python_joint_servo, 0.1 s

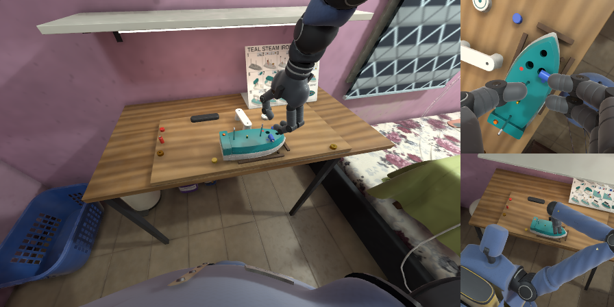R joints 143 37 -120 135 -61 21 -31, 569 -131 157, 19 7 -98, -78 -59 -20, 24, tips 0 -25 158, 15 22 160, -15 22 160. Torso joints 465. Base. Head 3 48. Camera 133 -1 479, 67 3 -74, 5 -100 0
arm.servo_j([2.503, 0.646, -2.094, 2.361, -1.062, 0.365, -0.536])
arm.gripper.move(0.024)
arm.move_thumb(0.000, -0.025, 0.158)
arm.move_index(0.015, 0.022, 0.160)
arm.move_middle(-0.015, 0.022, 0.160)
torso.move(0.465)
base.move(0.000, 0.000, 0.000)
head.move(0.045, 0.837)

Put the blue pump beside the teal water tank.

arm.servo_j([2.496, 0.647, -2.079, 2.366, -1.081, 0.370, -0.115])
arm.move_thumb(0.000, -0.024, 0.159)
arm.move_index(0.015, 0.023, 0.160)
head.move(0.045, 0.836)
